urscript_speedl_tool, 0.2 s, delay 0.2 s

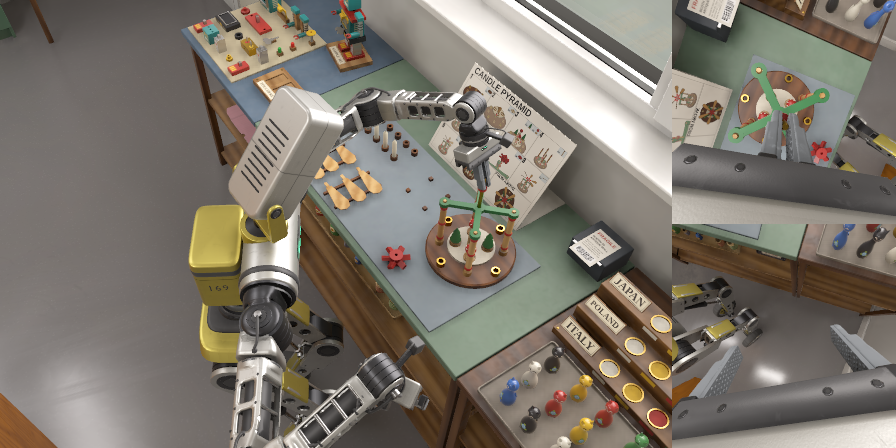R 70 1218 548, 16 94 30, 87 0 -49, 110. L 318 1212 1084, 24 93 -29, -77 0 -64, 7. Base. Camera 1508, -3 78 62, 100 4 0

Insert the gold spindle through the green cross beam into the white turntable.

speedl(in_tool([0.000, 0.000, 0.000, 0.00, 0.00, 0.00]), a=5) # right
rq_move(0) # right
speedl(in_tool([-0.011, 0.000, 0.024, 0.00, 0.00, 0.00]), a=5) # left
rq_move(255) # left
set_base([0.000, 0.000, 0.00])
